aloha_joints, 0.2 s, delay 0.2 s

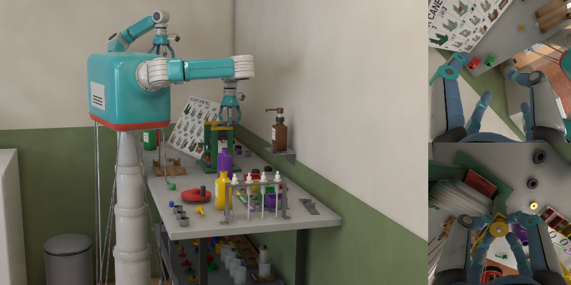R joints 87 42 -84 100 92 -79 -168, 439 -115 220, 0 0 -100, -46 -89 0, 32, tips 0 -22 123, 23 0 123, 0 23 124, -23 0 124. L joints 80 89 -37 119 -57 115 -31, 310 348 479, -1 0 -100, -1 -100 0, 38, tips 0 25 123, 63 0 123, 0 -27 123, -63 0 123. Torso joints 590. Base. Camera -792 -2230 646, 47 86 -21, 88 -48 0
[1.400, 1.550, -0.651, 2.070, -0.999, 2.003, -0.548, 0.30, 0.000, 0.025, 0.123, 0.063, 0.000, 0.123, 0.000, -0.027, 0.123, -0.063, 0.000, 0.123, 1.511, 0.728, -1.458, 1.742, 1.608, -1.378, -2.928, 0.25, 0.000, -0.022, 0.123, 0.023, 0.000, 0.123, 0.000, 0.023, 0.124, -0.023, 0.000, 0.124, 0.590, 0.000, 0.000, 0.000]

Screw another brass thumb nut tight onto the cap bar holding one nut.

[1.398, 1.550, -0.651, 2.072, -1.000, 2.001, -0.548, 0.30, 0.000, 0.025, 0.123, 0.063, 0.000, 0.123, 0.000, -0.027, 0.123, -0.063, 0.000, 0.123, 1.520, 0.726, -1.473, 1.740, 1.616, -1.365, -2.913, 0.09, 0.000, -0.018, 0.123, 0.018, 0.000, 0.123, 0.000, 0.015, 0.124, -0.018, 0.000, 0.124, 0.591, 0.000, 0.000, 0.001]
